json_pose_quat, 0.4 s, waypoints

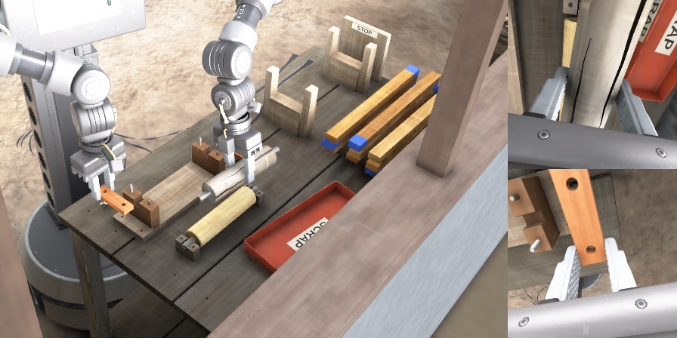R 517 -135 139, 0 0 -100, 29 -96 0, 28. L 624 161 139, 17 3 -98, 96 22 18, 51. Base. Camera 1535 -482 1164, -59 44 -67, 56 83 6
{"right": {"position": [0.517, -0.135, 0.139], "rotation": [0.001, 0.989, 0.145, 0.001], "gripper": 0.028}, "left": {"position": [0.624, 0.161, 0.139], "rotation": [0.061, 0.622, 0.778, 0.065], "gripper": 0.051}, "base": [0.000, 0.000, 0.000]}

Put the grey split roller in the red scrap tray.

{"right": {"position": [0.517, -0.134, 0.139], "gripper": 0.000}, "left": {"position": [0.752, 0.260, 0.103], "rotation": [0.118, 0.639, 0.748, 0.136], "gripper": 0.041}}
